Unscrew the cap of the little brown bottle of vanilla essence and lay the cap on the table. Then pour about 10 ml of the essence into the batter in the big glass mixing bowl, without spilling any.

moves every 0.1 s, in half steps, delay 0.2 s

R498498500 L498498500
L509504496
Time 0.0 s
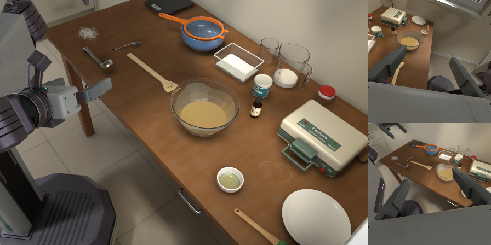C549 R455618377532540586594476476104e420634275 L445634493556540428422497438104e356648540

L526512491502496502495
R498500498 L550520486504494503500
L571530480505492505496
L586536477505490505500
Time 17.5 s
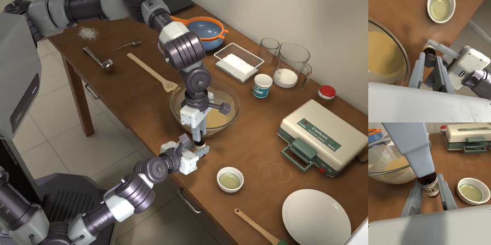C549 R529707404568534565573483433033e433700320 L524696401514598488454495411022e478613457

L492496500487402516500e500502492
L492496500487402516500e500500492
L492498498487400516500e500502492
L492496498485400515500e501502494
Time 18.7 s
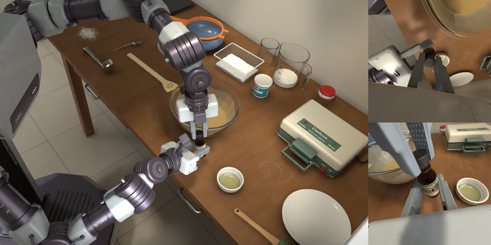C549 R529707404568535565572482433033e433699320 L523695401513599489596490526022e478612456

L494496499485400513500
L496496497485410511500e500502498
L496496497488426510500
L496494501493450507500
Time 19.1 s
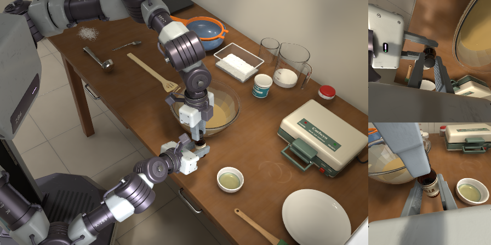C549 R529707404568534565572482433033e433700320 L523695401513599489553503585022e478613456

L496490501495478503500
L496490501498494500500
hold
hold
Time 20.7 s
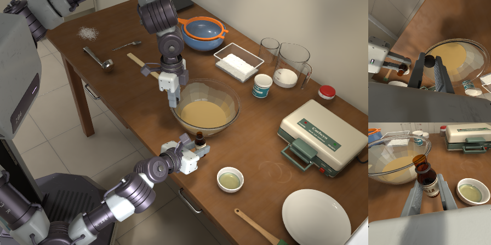C549 R529707404568534565572483433033e433700320 L503689431508599492534505594022e470601486

L438524593505508505500
L438526591505508505500
L439534588505510503500
L447554577505510503500
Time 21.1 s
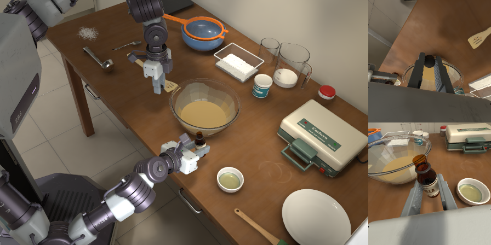C549 R529707404568534565572483433033e433700320 L490695452505600494540503592022e462605505

L456572564505508503500e481544543
L471590543505508503500e500550520
L481598523504508503500e516564503
L490594510504508503500
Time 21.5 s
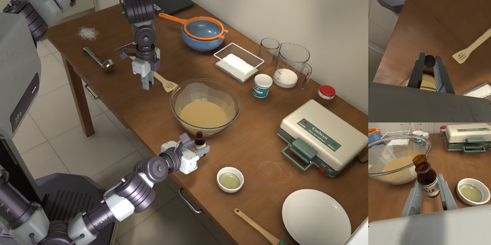C549 R529707405568534565572482433033e433700320 L479708467502600498546501589022e455613518

L495578503502506500500
L498556500
R496494499 L498532498500500500518
R498484498495500497500 L498514498
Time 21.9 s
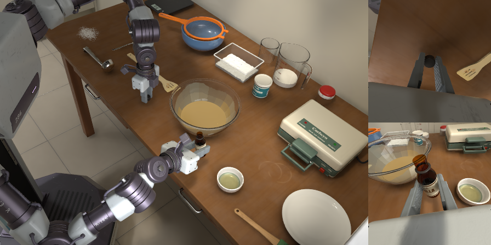C549 R529707405568534565572483433033e433699320 L478728470500600500550500586022e458625518

R500470498485500493500 L498500498
R502456502475500491500 L498480500500500498500
R505446507469502490500 L500460502500500498509
R509440518468500489500 L504436501504500491500
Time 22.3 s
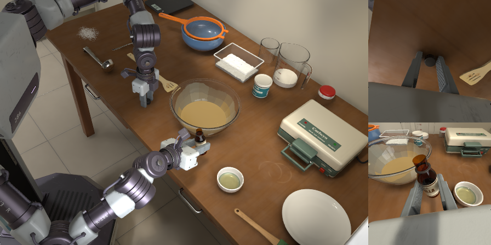C549 R529703404569537562572475435033e435697320 L478730469500600500551500586039e459628518

R510446529466500487500 L506418501506500481500
R515456538466500487500 L513408507507500475500e481444504
R519468547466502487500 L521406515508500473504e475434503
R524482554464502486500 L536412526508500473500e470438506
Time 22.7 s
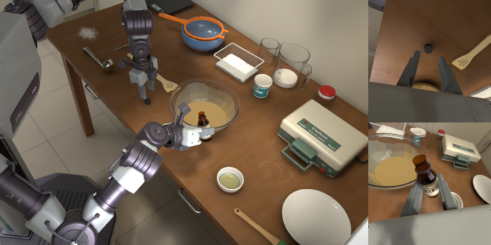C549 R532691410573545552568453444033e447687323 L479715470510599502550493586042e457621519

R523492558464500486500 L550422537507500475500e465446509
R523498558466500487500 L564438548509500475500e468468516
R523502558468502487500 L571450553510500473503e471492523
R522508552469502490500e529454559 L567464553507500475500e475508523
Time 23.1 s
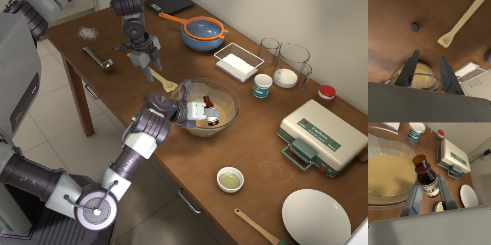C549 R538688422578550539563434459033e458678336 L489697477530595507548479585046e449608522

R516512542473500490500e527448548 L558474547506500479500
R509514526479500492500e520456533 L544482534506500483500
R504514511487500495500e510474518 L529486520504500489500
R502508500495500497500 L513492509
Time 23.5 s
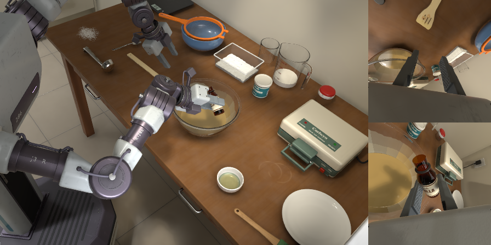C549 R542691433582551527557422475033e464668349 L503691488545589512543467584049e443608527

R498502500 L504496501
L498498498500500498500
hold
hold
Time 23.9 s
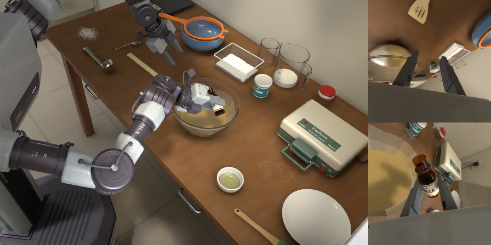C549 R543692433583550525555419478033e466665351 L506689490548587513542464584049e442609528

hold
hold
R496496497 L499498496
R497496495 L497496493
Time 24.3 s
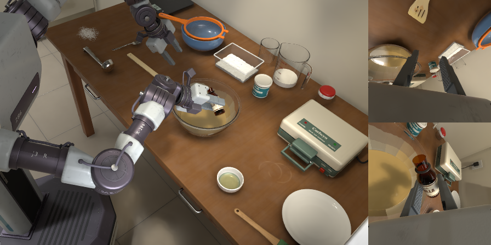C549 R543693433583550525555419478033e466665351 L506689490548587513541464584049e442609528

hold
R496498497
hold
hold
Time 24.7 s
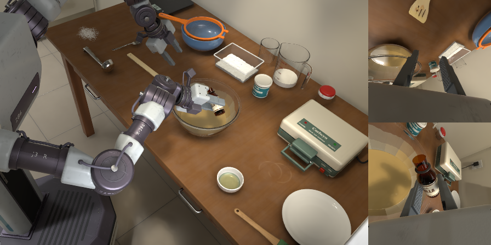C549 R543692433583550525555420478033e466665351 L506689489548587513542464584049e443608528

R500502498487492501500e509476506
R503506496473486501500 L498498498
R503504495470484498500e512458511
R503506496472482496500e511456506
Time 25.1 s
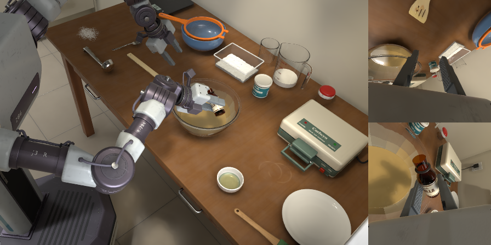C549 R543693433582552525556418485033e466663351 L506689489548587513541464584049e443608528

R507506497473480494500e511450506
R506506499471480492500e510448510
R506506501473482492500e509450514
R504506501473482492500e507452518
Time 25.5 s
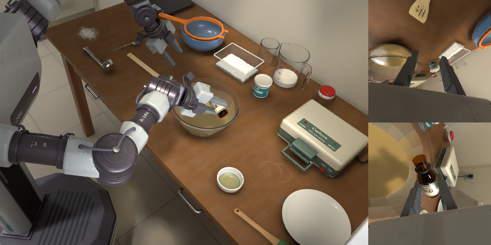C549 R545695433580554524553416511033e469654352 L506689489548587513541464584049e443608528

R502504500477486493500e507458518
R502502502483488494500e502466519
R500500500490494498500
hold
